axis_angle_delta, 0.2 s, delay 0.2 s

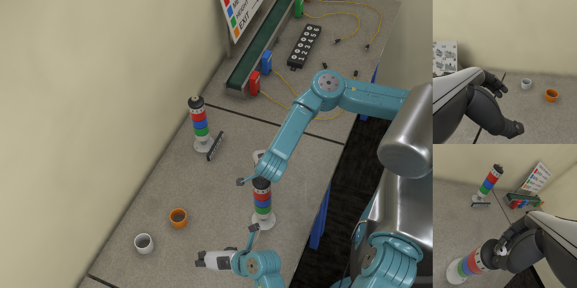R 454 9 273, 0 1 -100, 52 -85 0, 20, tips 14 27 124, 21 63 125, 4 61 124. L 469 282 256, 33 -47 -82, -81 -58 0, 65, tips 15 -7 124, 21 -87 125, 4 -87 125. Base. Camera 85 775 1554, 34 -51 -79, -89 -44 -10

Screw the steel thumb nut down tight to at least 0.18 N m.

right position: 0.0 0.0 0.0; rotation: -0.04 0.01 -1.00 10.9; gripper: 2.3; thumb: 0.0 -0.2 0.0; index: 0.0 0.2 0.0; middle: 0.0 0.2 0.0
left position: 0.0 0.0 0.0; gripper: 6.5; thumb: 0.0 0.1 0.0; index: 0.0 0.0 0.0; middle: 0.0 0.0 0.0
base: 0.0 0.0 0.0
